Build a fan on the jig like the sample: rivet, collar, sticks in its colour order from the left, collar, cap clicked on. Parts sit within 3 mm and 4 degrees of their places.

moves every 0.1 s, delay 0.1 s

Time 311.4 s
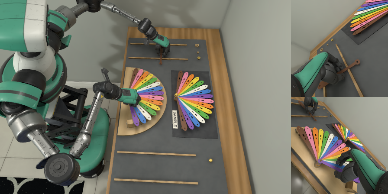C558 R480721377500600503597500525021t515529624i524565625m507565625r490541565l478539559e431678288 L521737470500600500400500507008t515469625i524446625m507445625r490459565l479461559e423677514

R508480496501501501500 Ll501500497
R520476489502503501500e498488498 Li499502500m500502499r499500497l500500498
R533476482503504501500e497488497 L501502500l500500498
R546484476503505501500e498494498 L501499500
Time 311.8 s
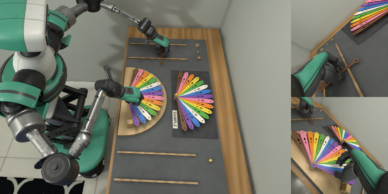C558 R487712374499600505598500522021t515529624i524565625m507565625r490540566l479539560e430674287 L521737471500600500400500507008t515468625i523445626m507445626r490460562l479460556e423677514

R553494472504506501500 L501493499500500500500
R556499470505507500500 L500479498500501500500
R555501469505508500500 L497465495500504500500t500493498i500503498m499505498r500499499
R555500469504508500500e508500508 L492456487500512500500
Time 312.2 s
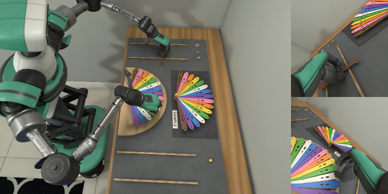C558 R509711362498599512599500512021t515529624i524565625m507565625r490540566l479539560e431675288 L521730470500600500400500510007t515467625i524445626m507444626r490459561l479460555e423675514

R556500469504507500500e511499511 L488456478500520500500
R557500469505507499500e514500514 L485467469500527500500
R556501470505507499500 L482481465500532500500
R551500472504507499500 L481491462500534500500
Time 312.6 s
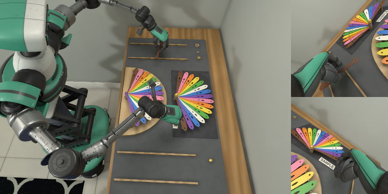C558 R532711350499598519600501503021t515529624i524565625m507565625r490540566l479539560e436675294 L515717458501600500410500543007t515467625i524445625m506445626r490459561l479460555e422672515

R544500476503506499500 L481497461500535501500e509499494
R530500484502504499500 L480500461500535501500e512500492
R517500491501502499500 L480500462500535500500e515501490
R506500497 L480501462500535500500
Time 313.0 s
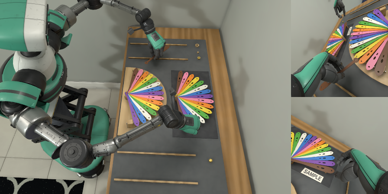C558 R545711342500597523600500497021t515529624i524565625m507565625r490540566l479539560e442675301 L508716443500600501441500580007t515467625i524445625m506445626r490459561l479460555e427672512

L481500461500535500500
R500499500 L481500461500534501500
L480500461500534501500
L480500462500534500500
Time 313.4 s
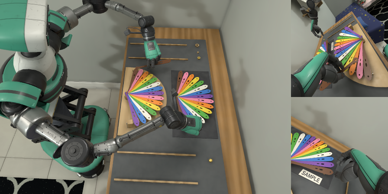C558 R546711342501597522600500497021t515529624i524565625m507565625r490540566l479539560e442675301 L500716427500600501485499599007t515467625i524445625m506445626r490459561l479460555e436674504

L481500462500535500500e525501472
L481500462500535500500
L480500461500534500500
L480500461500534500500
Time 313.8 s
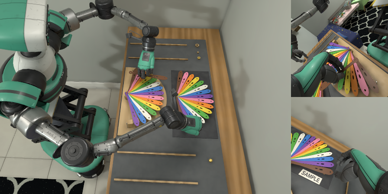C558 R546711342501597522600500497021t515529624i524565625m507565625r490540566l479539560e442675301 L492716411501600500534500594007t515467625i524445625m506445626r490459561l479460555e446675492

L480500462500534501500
L481500462500534501500e521499455
L481500462500534500500e518497453
L480499461500534499500e515497450
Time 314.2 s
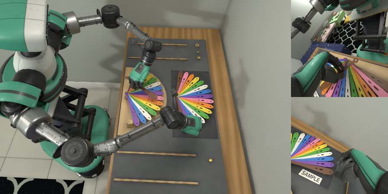C558 R546711342501597522600500497021t515529624i524565625m507565625r490540566l479539560e442675301 L484716396500600500574500567007t515467625i524445625m506445626r490459561l479460555e454676474

L480499462500534500500e512497447
L481500464500532500500
L483500467500530500500
L487500475500522500500
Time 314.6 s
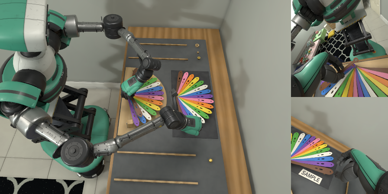C558 R546711342501597522600500497021t515529624i524565625m507565625r490540566l479539560e442675301 L477716381500600500596500527007t515467625i524445625m506445626r490459561l479460555e458675453

L491500484501514500500
L496500493500507499500
hold
hold
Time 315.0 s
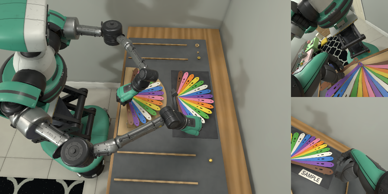C558 R546711342501597522600500497021t515529624i524565625m507565625r490540566l479539560e442675301 L474716376500600500599500514007t515467625i524445625m506445626r490459561l479460555e458674446

hold
hold
L500500500499500500500
L500500501498501500500
L500503502496503500500
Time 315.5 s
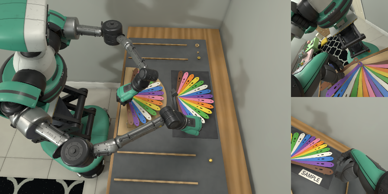C558 R546711342501597522600500497021t515529624i524565625m507565625r490540566l479539560e442675301 L474716377500600498599500514007t515467625i524445625m506445626r490459561l479460555e458675447

L500506502495504499500
L499509502496503499500
L499510501
L500509500
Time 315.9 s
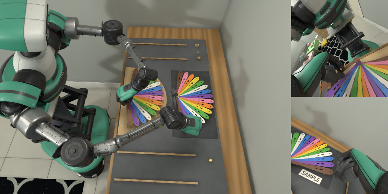C558 R546711342501597522600500497021t515529624i524565625m507565625r490540566l479539560e442675301 L474719377501600493600500510007t515467625i524445625m506445626r490459561l479460555e458677449

L500507500
L500504500
hold
hold
